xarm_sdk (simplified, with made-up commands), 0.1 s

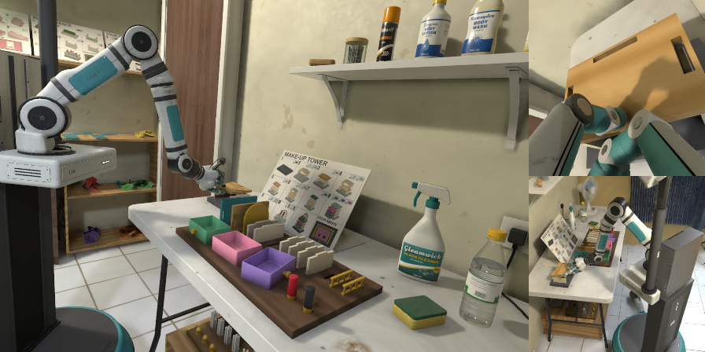R 550 359 832, 56 70 -45, -27 -35 -89, 9, tips 0 1 139, -20 7 93, 7 17 152, -8 17 152, -97 -32 140. Base. Camera 731 -902 1153, -1 98 -20, 99 3 10
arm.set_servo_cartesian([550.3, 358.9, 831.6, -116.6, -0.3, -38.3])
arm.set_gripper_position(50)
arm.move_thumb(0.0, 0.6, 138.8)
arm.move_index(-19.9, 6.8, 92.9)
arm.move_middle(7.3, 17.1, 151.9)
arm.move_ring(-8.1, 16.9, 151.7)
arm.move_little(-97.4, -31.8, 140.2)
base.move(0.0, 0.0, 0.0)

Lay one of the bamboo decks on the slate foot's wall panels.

arm.set_servo_cartesian([550.5, 359.0, 827.4, -116.3, -0.3, -38.3])
arm.set_gripper_position(0)
arm.move_thumb(0.0, 15.2, 126.4)
arm.move_index(-20.0, 6.8, 93.5)
arm.move_middle(4.6, 2.2, 146.3)
arm.move_ring(-5.8, 1.4, 145.9)
arm.move_little(-96.8, -31.7, 140.4)
base.move(0.0, -0.1, 0.0)
